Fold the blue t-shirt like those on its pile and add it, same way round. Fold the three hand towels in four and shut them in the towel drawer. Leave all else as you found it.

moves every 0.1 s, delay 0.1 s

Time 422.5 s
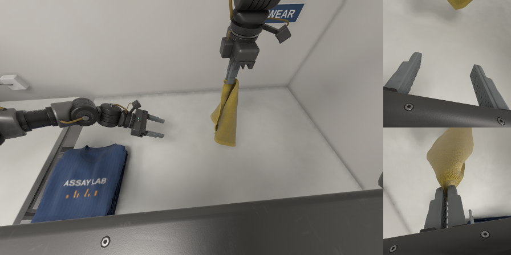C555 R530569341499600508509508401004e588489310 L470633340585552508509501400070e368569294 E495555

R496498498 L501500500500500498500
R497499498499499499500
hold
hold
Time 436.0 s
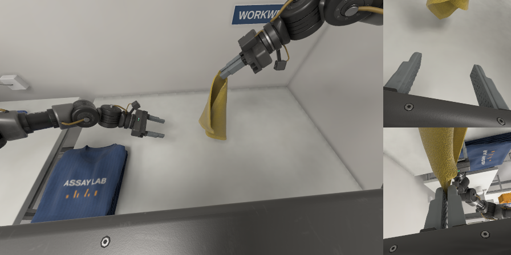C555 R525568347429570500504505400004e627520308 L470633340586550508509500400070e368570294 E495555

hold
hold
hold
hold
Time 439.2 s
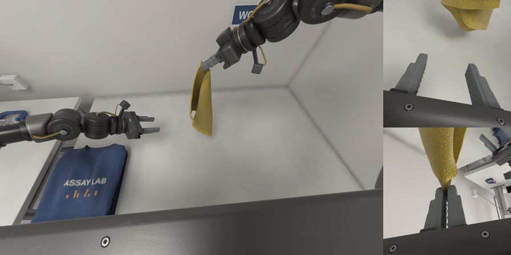C555 R511567359437571532459505409004e613515316 L462625341572554544552500414055e359569283 E495555

R489499510500511500500e483490506 L499496502499492501500
R489499509501510500500e482490505 L500495502499492501500
R489499510501510500500e481491506 L501496502500492500500
R488500510500510500500e479492507 L501496502500491500497
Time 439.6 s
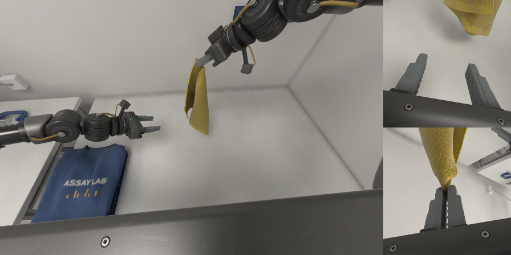C555 R507567362441571539449505414004e608512318 L462624342567555549559500419055e359568283 E495555

R488499511500510500500 L501496502500491500500
R487499511500510500500 L502495503499491500500
R487499510500510500500 L502496504499491501500
R488499510500510500500 L503495504499491501500
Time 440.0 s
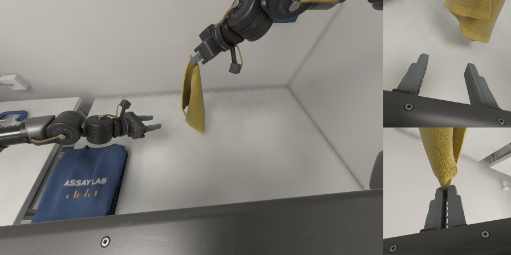C555 R502567367447571547437505422004e598509321 L463622343560555557569499428052e361569285 E495555

R489499510500511500500 L504496504499491501500
R490499510501511500500 L505496504500492501497
R490499508501510500500 L505496505500492501500
R492499508500510500500 L505495505500491500500
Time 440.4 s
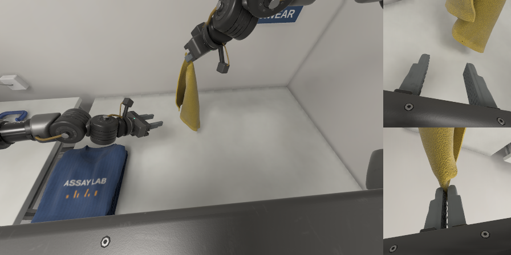C555 R498566370453570553429505430004e591507322 L464621345554556563576500435049e363569288 E495555

R493499507500510500500 L506495505499491500500
R495500506500510500500 L507495505499491500500
R495500504500508500500 L507496506499491501500
R496500504500505500500 L507496506499491501497e520486524
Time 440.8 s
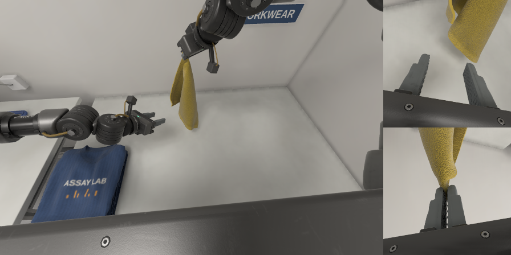C555 R495566373461570559420505440004e582505323 L467619347545557569584499446049e369567296 E495555

R496500504500503500500 L508496506499492501500e522483525
R497500503500503500500 L509496506499492501500e526480527
R497500502500503500500 L510496506499491501500e532477530
R498499502500503500500 L509496506500491501500e536473530
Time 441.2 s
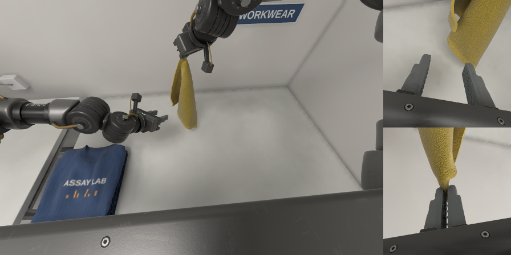C555 R494566374463571560418505444004e579504324 L470618349537558572589499455046e379560305 E495555

R498499502500503500500 L510496506500491501500e543469532
R499500501500503500500 L508496506500491501497
L506496505
hold
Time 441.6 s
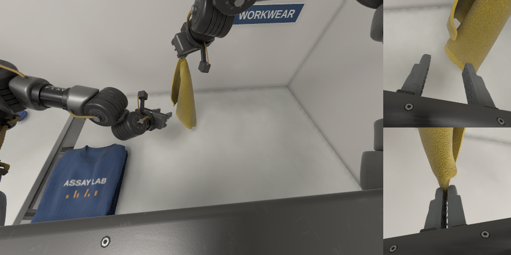C555 R493566374465571561416505446004e577504324 L473616351530558576593500464046e390552314 E495555

hold
hold
R499499500
hold
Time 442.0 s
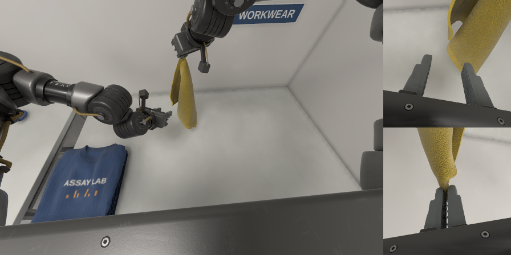C555 R493566374465571562416505446004e577504324 L473616352529558576594500465043e394549316 E495555

hold
hold
hold
hold
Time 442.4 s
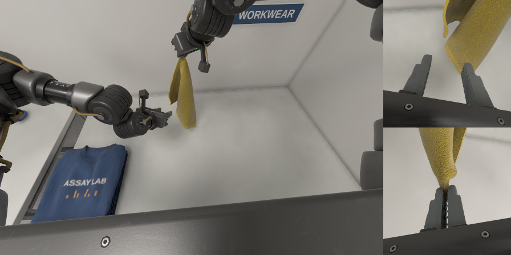C555 R493566375465571562416505446004e577504324 L473616352528558576594500465043e394549316 E495555

hold
hold
hold
hold
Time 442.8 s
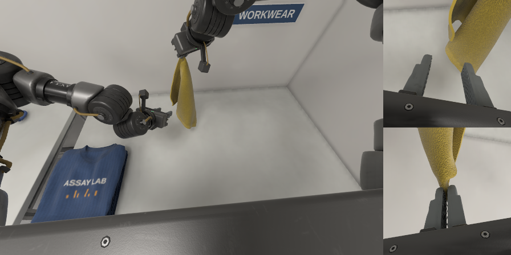C555 R493566375465571562416505446004e577504324 L473616352529558576594500465043e394549316 E495555

hold
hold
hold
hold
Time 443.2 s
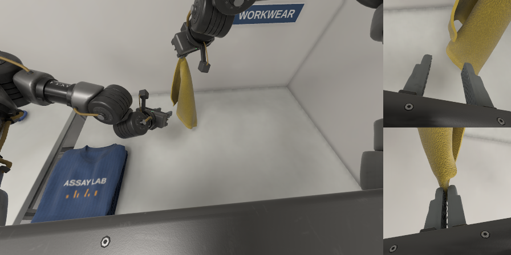C555 R493566375465571562416505446004e577504324 L473616352529558576594500465043e394549316 E495555

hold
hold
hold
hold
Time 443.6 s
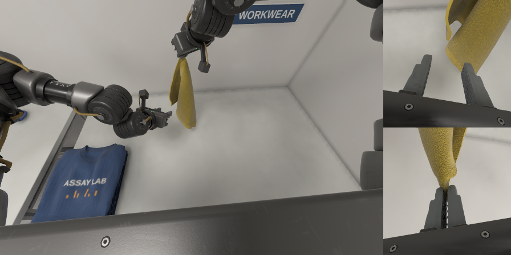C555 R493566375465571562416505446004e577504324 L473616352529558576594500465043e394549316 E495555

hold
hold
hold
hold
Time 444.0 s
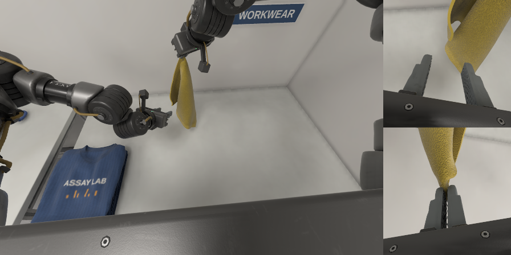C555 R493566375465571562416505446004e577504324 L473616352529558576594500465043e394549316 E495555

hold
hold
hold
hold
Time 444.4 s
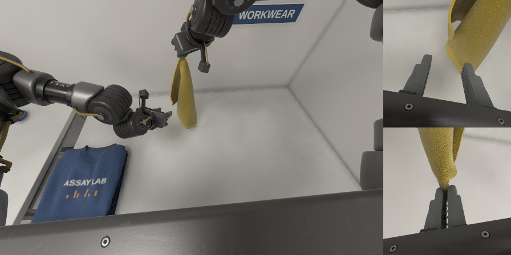C555 R493566375465571562416505446004e577504324 L473616352529558576594500465043e394549316 E495555

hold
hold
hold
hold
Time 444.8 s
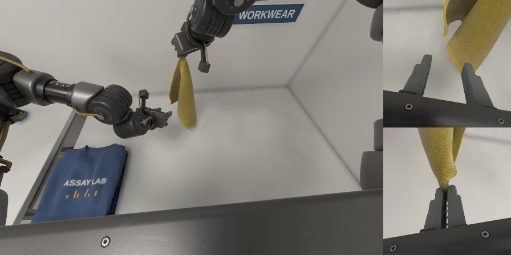C555 R493566375465571562416505446004e577504324 L473616352529558576594500465043e394549316 E495555

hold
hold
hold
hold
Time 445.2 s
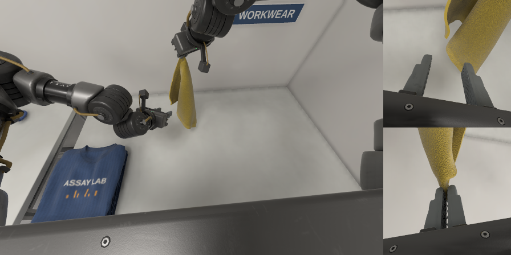C555 R493566375465571562416505446004e577504324 L473616352529558576594500465043e394549316 E495555

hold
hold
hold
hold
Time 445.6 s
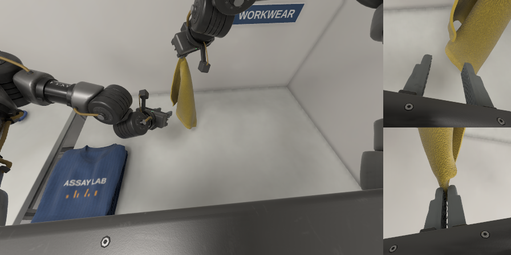C555 R493566375465571562416505446004e577504324 L473616352529558576594500465043e394549316 E495555

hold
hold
L503500507500499500500
L506500514501498500497
L508500519501497499500
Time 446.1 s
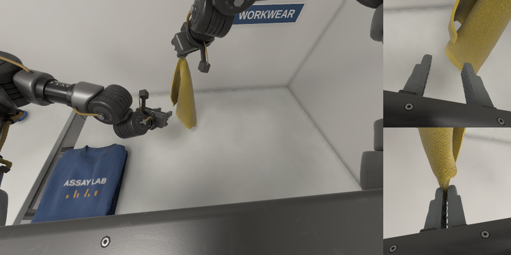C555 R493566375465571562416505446004e577504324 L474616353528558576594500466043e395550317 E495555

L507500518501497499500
R500500500 L506501518501497499500
L505501517502498500500
L505502516502497500500
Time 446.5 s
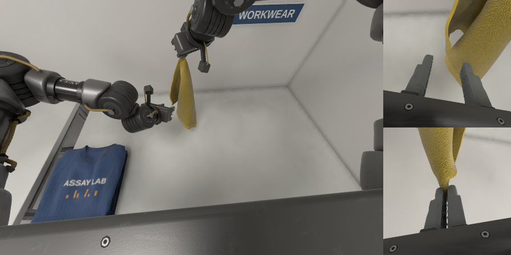C555 R493566375465571562416505446004e576504324 L476617360525557578595500469040e398552317 E495555

L505501515e507502504
L506503514501498499497e507501503
L505503514e503502501
L504505512
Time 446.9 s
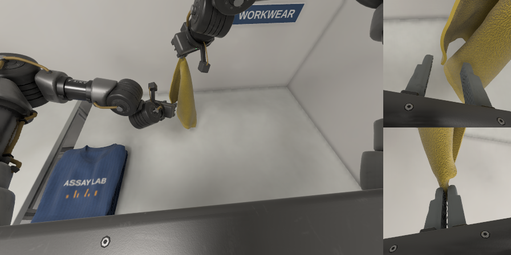C555 R493566375465571562416505446004e576504324 L478617366524556580596500472037e400553319 E495555

L503506512
L503508511
L504509511
L504510510
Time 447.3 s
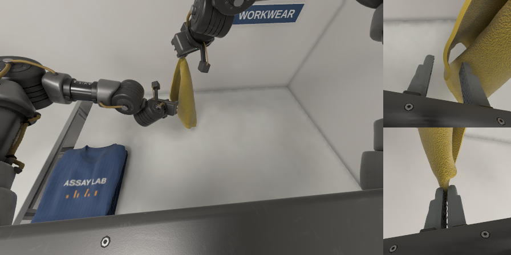C555 R493566375465571562416505446004e577504324 L479620370523556580596499472037e401555319 E495555

L503510510
L501507506
hold
hold
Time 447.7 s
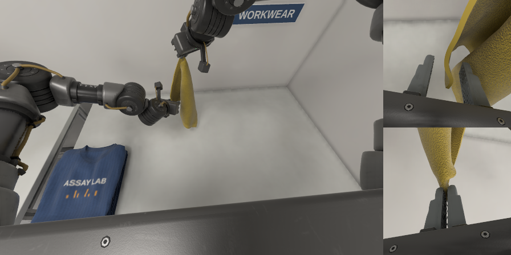C555 R493566375465571562416505446004e576504324 L480623373524556580596500472037e401557319 E495555

L500499500
hold
hold
hold
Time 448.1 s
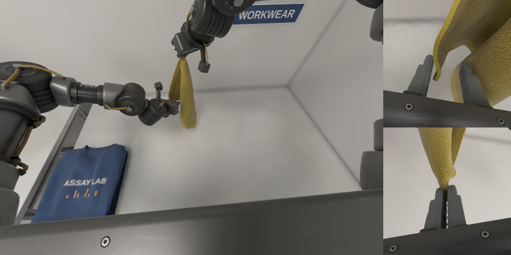C555 R493566375465571562416505446004e576504324 L480623374524556580596499472037e401557319 E495555

hold
hold
hold
hold
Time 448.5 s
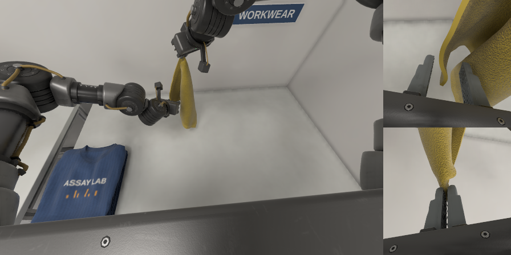C555 R493566375465571562416505446004e577504324 L480623374524556580596499472037e401557319 E495555

hold
hold
hold
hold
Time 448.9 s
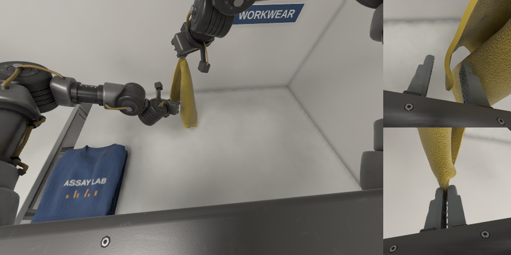C555 R493566375465571562416505446004e576504324 L480623374524556580596499472037e401557319 E495555

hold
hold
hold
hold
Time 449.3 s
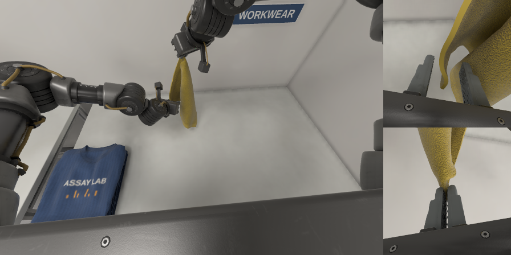C555 R493566375465571562416505446004e576504324 L480623374524556580596499472037e401557319 E495555

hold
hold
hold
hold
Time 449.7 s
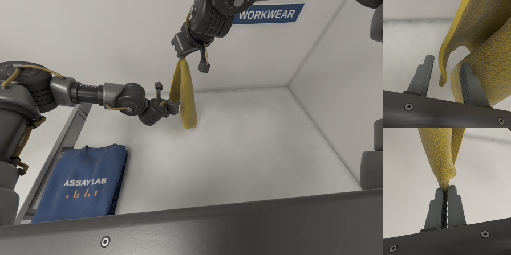C555 R493566375465571562416505446004e576504324 L480623374524556580596499472037e401557319 E495555

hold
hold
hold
L500500500500500501493
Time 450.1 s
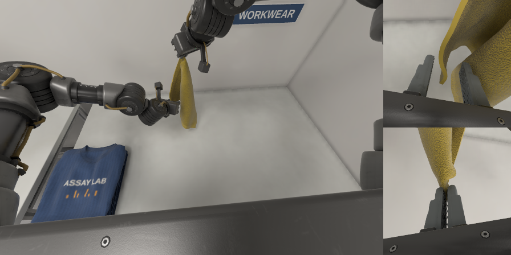C555 R493566375465571562416505446004e576504324 L480623374524556580596499472037e401557319 E495555

hold
L500500501500500500487
L499501501
L498501501500500500493
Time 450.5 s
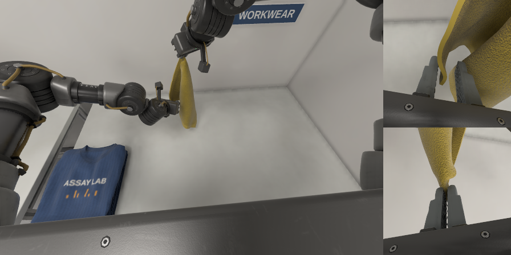C555 R493566375465571562416505446004e576504324 L480623374523556580596500472024e401557319 E495555

L498501501
hold
hold
hold
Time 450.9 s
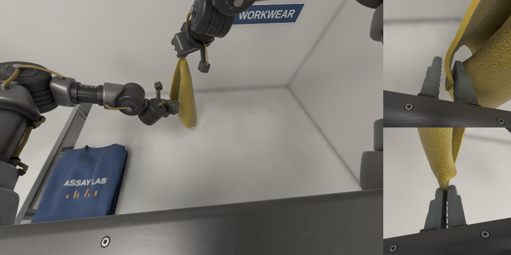C555 R493566375465571562416505446004e577504324 L480624374523556580596500472017e401557319 E495555

L500500500500500500493
hold
L499500500
hold
